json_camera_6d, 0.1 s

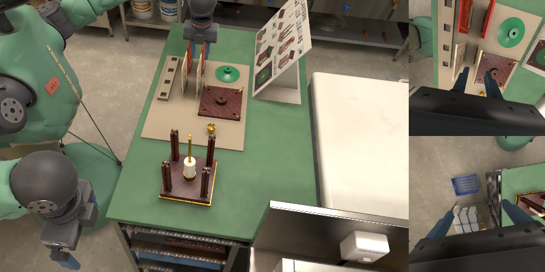R -237 190 622, -5 60 80, 7 -79 60, 110. L -16 -286 1120, -5 60 80, 99 14 -4, 36. Base. Camera 896, 4 -60 -80
{"right": {"position": [-0.237, 0.190, 0.622], "rotation": [-0.996, -0.085, 0.007, 0.072, -0.793, 0.605], "gripper": 0.110}, "left": {"position": [-0.016, -0.286, 1.120], "rotation": [0.134, -0.787, 0.602, 0.990, 0.136, -0.044], "gripper": 0.036}, "base": [0.000, 0.000, 0.000]}

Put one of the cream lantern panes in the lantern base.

{"right": {"position": [-0.237, 0.190, 0.622], "rotation": [-0.996, -0.085, 0.007, 0.072, -0.794, 0.604], "gripper": 0.110}, "left": {"position": [-0.017, -0.280, 1.127], "rotation": [0.134, -0.787, 0.602, 0.990, 0.136, -0.044], "gripper": 0.036}, "base": [0.000, 0.000, 0.000]}
